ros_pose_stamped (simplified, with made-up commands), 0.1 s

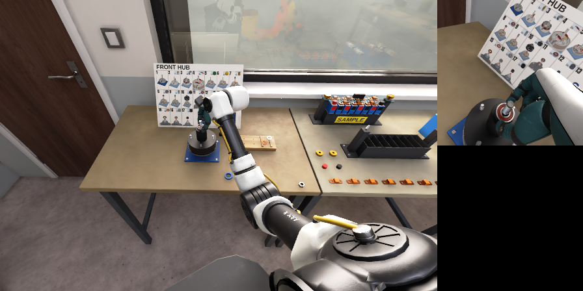R 614 -245 154, 9 31 -95, 99 -9 6, 16, tips 16 25 125, 15 69 126, 6 44 68, -10 41 61, -21 40 54. Base. Head -27 46. Camera 69 -40 653, 61 -31 -73, -45 -89 0
pose: {position: {x: 0.6136, y: -0.2449, z: 0.1535}, orientation: {x: -0.723, y: -0.671, z: -0.140, w: 0.085}}
gripper: {position: 0.0164}
thumb: {thumb_x: 0.0161, thumb_y: 0.0250, thumb_z: 0.1248}
index: {index_x: 0.0151, index_y: 0.0689, index_z: 0.1258}
middle: {middle_x: 0.0062, middle_y: 0.0439, middle_z: 0.0677}
ring: {ring_x: -0.0100, ring_y: 0.0412, ring_z: 0.0606}
little: {little_x: -0.0212, little_y: 0.0402, little_z: 0.0544}
base: {forward: 0.0000, left: 0.0000, turn_left: 0.000}
head: {pan: -0.472, tilt: 0.804}

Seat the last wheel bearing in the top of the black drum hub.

pose: {position: {x: 0.6134, y: -0.2448, z: 0.1516}, orientation: {x: -0.723, y: -0.671, z: -0.139, w: 0.086}}
gripper: {position: 0.0221}
thumb: {thumb_x: 0.0151, thumb_y: 0.0200, thumb_z: 0.1247}
index: {index_x: 0.0151, index_y: 0.0729, index_z: 0.1257}
middle: {middle_x: 0.0062, middle_y: 0.0439, middle_z: 0.0674}
ring: {ring_x: -0.0101, ring_y: 0.0412, ring_z: 0.0608}
little: {little_x: -0.0209, little_y: 0.0404, little_z: 0.0538}
base: {forward: 0.0000, left: 0.0001, turn_left: 0.000}
